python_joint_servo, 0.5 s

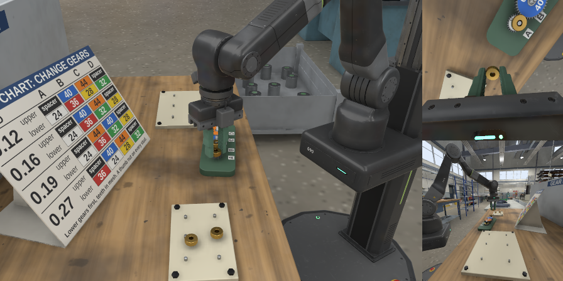R joints -9 35 82 0 63 -84, 569 18 97, 0 0 -100, -100 -6 0, 24. Torso joints 393. Camera 924 622 529, -43 -75 -50, -87 49 0
arm.servo_j([-0.163, 0.619, 1.433, 0.003, 1.093, -1.469])
arm.gripper.move(0.024)
torso.move(0.393)

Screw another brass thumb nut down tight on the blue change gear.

arm.servo_j([-0.006, 0.537, 1.573, 0.003, 1.031, -2.645])
arm.gripper.move(0.014)
